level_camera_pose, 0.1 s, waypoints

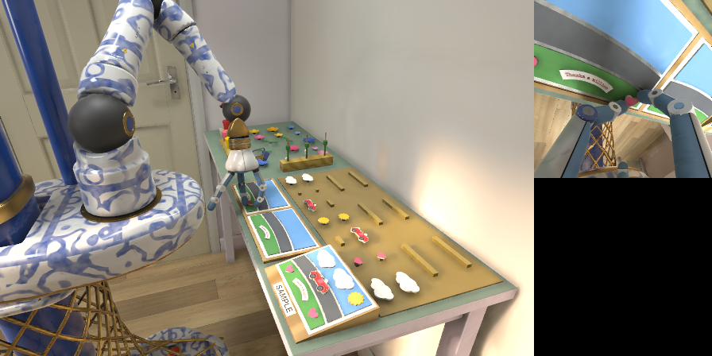R -73 452 774, 5 97 -24, 26 -24 -94, 80, tips 0 -1 143, 26 16 148, -97 56 127. Base. Camera 470, -1 44 90, 100 3 0
R482613444505597476526476406080t500500500i500500500m500500500 B500500500

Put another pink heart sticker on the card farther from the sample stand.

Rt500500499i502501500 B501500500
